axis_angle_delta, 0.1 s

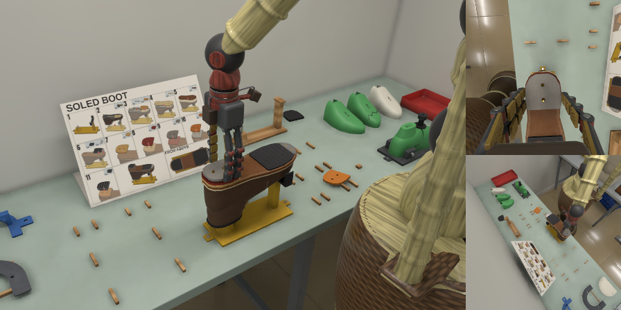R 444 254 225, 0 1 -100, 100 -5 0, 70. Base. Camera -251 759 835, 66 -50 -56, -60 -80 2

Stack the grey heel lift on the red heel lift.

position: 0.0 -0.1 -0.4; rotation: 0.70 -0.70 -0.10 0.1; gripper: 6.7
base: 0.0 0.0 0.0
